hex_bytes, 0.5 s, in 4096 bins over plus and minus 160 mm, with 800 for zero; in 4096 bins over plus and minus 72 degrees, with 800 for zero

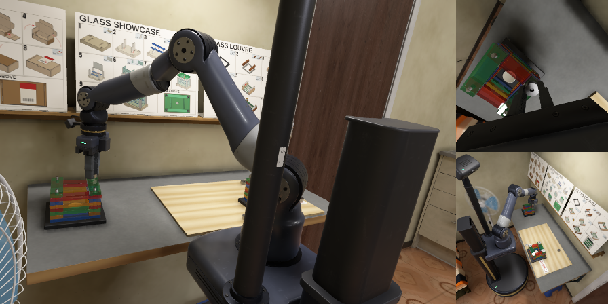R -363 353 880, -1 100 0, 5 0 100, 26. Base. Camera 463, 3 26 97, 99 -14 0

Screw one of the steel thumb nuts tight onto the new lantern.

8017FF8007F77FA7E19FF800800800
